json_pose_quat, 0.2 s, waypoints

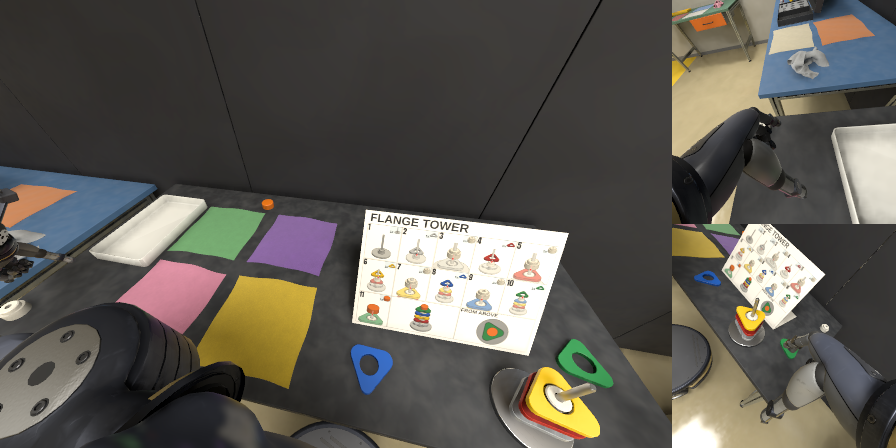R 350 -475 223, -12 12 -98, 71 70 -1, 96, tips 16 -12 123, 24 106 124, 7 106 125, -10 41 66, -22 39 59. L 60 875 127, 36 18 -91, 61 -79 9, 72, tips 15 12 123, 15 -106 124, 6 -44 74, -10 -40 66, -21 -39 59. Base. Head 30 42. Camera 122 42 590, 64 37 -67, 50 -87 0
{"right": {"position": [0.350, -0.475, 0.223], "rotation": [0.081, -0.386, -0.918, -0.031], "gripper": 0.096, "thumb": [0.016, -0.012, 0.123], "index": [0.024, 0.106, 0.124], "middle": [0.007, 0.106, 0.125], "ring": [-0.010, 0.041, 0.066], "little": [-0.022, 0.039, 0.059]}, "left": {"position": [0.060, 0.875, 0.127], "rotation": [0.023, -0.922, -0.327, -0.206], "gripper": 0.072, "thumb": [0.015, 0.012, 0.123], "index": [0.015, -0.106, 0.124], "middle": [0.006, -0.044, 0.074], "ring": [-0.010, -0.040, 0.066], "little": [-0.021, -0.039, 0.059]}, "base": [0.000, 0.000, 0.000], "head": [0.524, 0.732]}

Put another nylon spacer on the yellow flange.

{"right": {"thumb": [0.016, -0.013, 0.123], "index": [0.023, 0.106, 0.124], "middle": [0.007, 0.107, 0.125], "ring": [-0.010, 0.040, 0.066]}, "left": {"position": [0.019, 0.900, 0.108], "rotation": [0.051, -0.907, -0.363, -0.210], "index": [0.015, -0.107, 0.123], "ring": [-0.010, -0.041, 0.066]}}
